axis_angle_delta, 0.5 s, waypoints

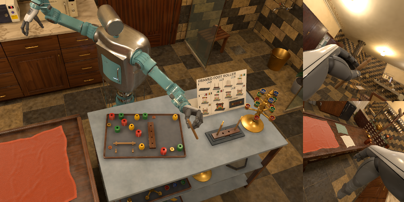R 445 -363 1314, 0 0 -100, 100 0 0, 96, tips 15 -12 123, 21 106 124, 4 106 125. L 390 817 1327, 90 43 0, 38 -79 -48, 7, tips 15 -36 125, 24 -58 125, 7 -58 126. Base. Camera 1091 1070 2281, -54 -38 -75, -64 77 7

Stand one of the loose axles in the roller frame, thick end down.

right position: 0.0 0.0 0.1; rotation: -0.42 -0.87 0.27 0.1
left position: -17.9 8.3 -2.5; rotation: -0.08 -0.57 0.82 22.5; gripper: 0.0; thumb: 0.2 -1.6 -0.5; index: -0.1 0.7 -0.2; middle: -0.1 0.8 -0.3
base: 0.0 0.0 0.0
